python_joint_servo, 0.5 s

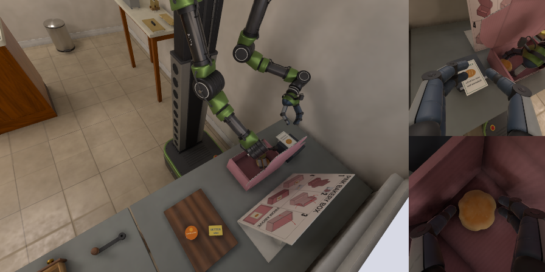R joints -18 19 45 49 -72 28, 535 45 24, 35 35 -87, 76 -65 4, 76, tips 0 -47 145, 12 46 147, -12 46 147. L joints 30 -11 99 63 -100 17, 481 232 191, 74 -36 -57, -44 -90 0, 30, tips 0 24 145, 12 -23 146, -12 -23 146. Torso joints 843. Base. Camera 698 -589 887, -43 42 -80, 57 81 11
right.servo_j([-0.316, 0.335, 0.788, 0.861, -1.261, 0.481])
right.gripper.move(0.076)
right.move_thumb(0.000, -0.047, 0.145)
right.move_index(0.012, 0.046, 0.147)
right.move_middle(-0.012, 0.046, 0.147)
left.servo_j([0.528, -0.189, 1.725, 1.101, -1.744, 0.295])
left.gripper.move(0.030)
left.move_thumb(0.000, 0.024, 0.145)
left.move_index(0.012, -0.023, 0.146)
left.move_middle(-0.012, -0.023, 0.146)
torso.move(0.843)
base.move(0.000, 0.000, 0.000)

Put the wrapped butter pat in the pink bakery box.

right.servo_j([-0.302, 0.245, 1.020, 0.833, -1.353, 0.593])
right.gripper.move(0.079)
right.move_thumb(0.000, -0.048, 0.145)
left.servo_j([0.529, -0.190, 1.726, 1.101, -1.744, 0.294])
